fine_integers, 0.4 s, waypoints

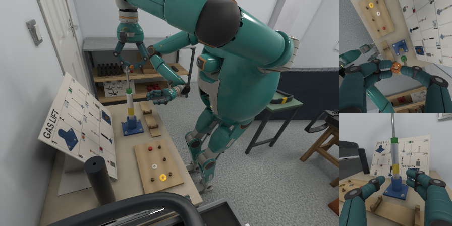R 402 -52 128, 94 35 2, 35 -94 -1, 45, tips 0 -31 145, 12 31 147, -12 31 147. L 502 36 341, -2 -1 -100, 89 -45 -1, 14, tips 0 18 130, 12 -13 131, -12 -13 131. Base. Camera 583 610 559, -32 -74 -60, -94 34 7
40228,-5178,12844,-20071,-3532,-20401,4517,0,-3143,14494,1152,3086,14666,-1151,3082,14677,50191,3562,34125,-26710,-16464,253,1399,0,1795,12953,1152,-1323,13071,-1151,-1306,13097,0,0,0

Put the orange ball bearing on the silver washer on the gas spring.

40284,-5161,12803,-20070,-3534,-20392,4535,0,-3155,14490,1152,3098,14660,-1152,3094,14670,51835,-718,36009,-25800,-17945,92,0,0,1397,12748,1151,-1035,12949,-1151,-913,12900,17,-54,3
